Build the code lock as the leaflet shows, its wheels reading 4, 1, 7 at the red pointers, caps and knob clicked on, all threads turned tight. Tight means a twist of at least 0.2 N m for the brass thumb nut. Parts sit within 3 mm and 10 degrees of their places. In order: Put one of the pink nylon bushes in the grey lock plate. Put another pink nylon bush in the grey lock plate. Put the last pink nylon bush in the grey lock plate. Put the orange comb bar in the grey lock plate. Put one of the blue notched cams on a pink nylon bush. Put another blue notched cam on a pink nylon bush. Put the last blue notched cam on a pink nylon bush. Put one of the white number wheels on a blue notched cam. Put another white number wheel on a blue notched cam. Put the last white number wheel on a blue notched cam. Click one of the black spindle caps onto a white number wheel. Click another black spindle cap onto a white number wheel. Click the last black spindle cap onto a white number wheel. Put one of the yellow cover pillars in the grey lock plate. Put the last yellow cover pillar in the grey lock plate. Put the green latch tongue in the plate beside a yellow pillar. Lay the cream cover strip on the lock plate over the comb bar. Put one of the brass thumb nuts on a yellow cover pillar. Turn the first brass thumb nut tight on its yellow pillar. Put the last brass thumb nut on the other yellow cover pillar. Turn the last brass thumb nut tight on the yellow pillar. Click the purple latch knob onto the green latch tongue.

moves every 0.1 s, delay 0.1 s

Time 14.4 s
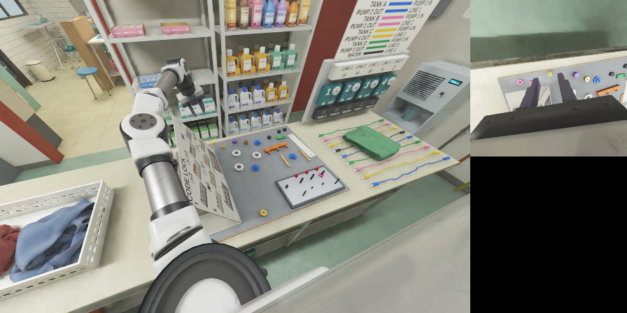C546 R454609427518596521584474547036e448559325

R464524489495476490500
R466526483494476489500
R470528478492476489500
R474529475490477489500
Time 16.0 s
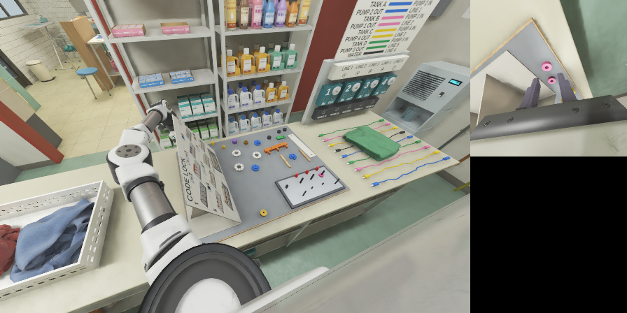C546 R441644406534594500500500600036e434577317

R500523499
R500518500
R500510500
hold
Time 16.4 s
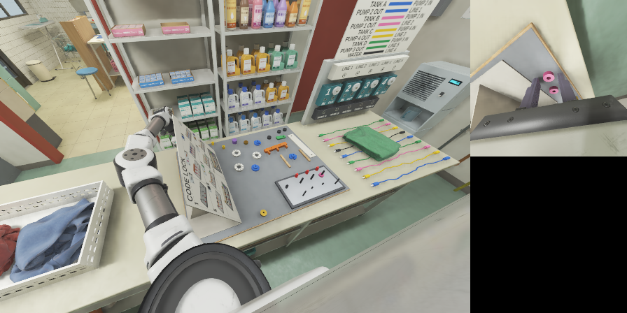C546 R441653405534594499500501600036e435581318

R500500500
R500500500500500500476
hold
hold
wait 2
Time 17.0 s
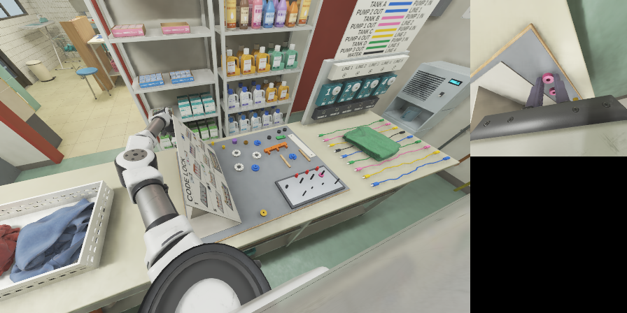C546 R441653405534594499500500600020e435582318

hold
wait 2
R501485505503502498500
R503469510507504496500
R507457519512507493500
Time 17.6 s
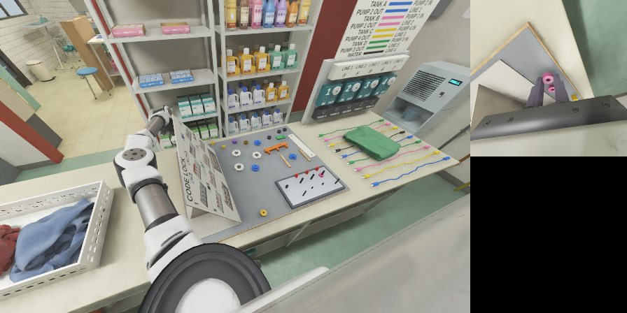C546 R441649407536593502502497600020e435581318

R512456526516510492500
R519461528515514497500
R526468526511516505500
R534477519507517512500
